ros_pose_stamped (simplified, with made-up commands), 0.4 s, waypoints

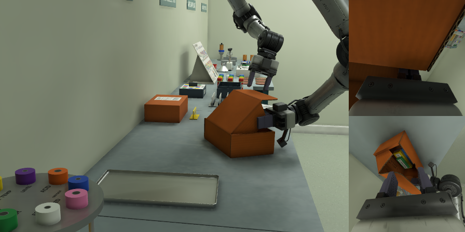R -82 -64 194, 37 19 -91, -89 36 -28, 49. L 15 128 109, 99 1 -11, -2 100 -5, 2. Base. Camera 683 1263 432, -31 -92 -23, -95 32 0
right_pose: {position: {x: -0.0824, y: -0.0638, z: 0.1942}, orientation: {x: -0.563, y: 0.799, z: -0.029, w: 0.210}}
right_gripper: {position: 0.0491}
left_pose: {position: {x: 0.0151, y: 0.1276, z: 0.1088}, orientation: {x: -0.022, y: 0.746, z: -0.012, w: 0.666}}
left_gripper: {position: 0.0022}
base: {forward: 0.0000, left: 0.0000, turn_left: 0.000}

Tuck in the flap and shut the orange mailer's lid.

right_pose: {position: {x: -0.0231, y: -0.0021, z: 0.2142}, orientation: {x: -0.660, y: 0.746, z: -0.028, w: 0.090}}
right_gripper: {position: 0.0936}
left_pose: {position: {x: 0.0151, y: 0.1281, z: 0.1082}, orientation: {x: -0.023, y: 0.748, z: -0.013, w: 0.663}}
left_gripper: {position: 0.0002}
base: {forward: 0.0001, left: 0.0002, turn_left: 0.000}
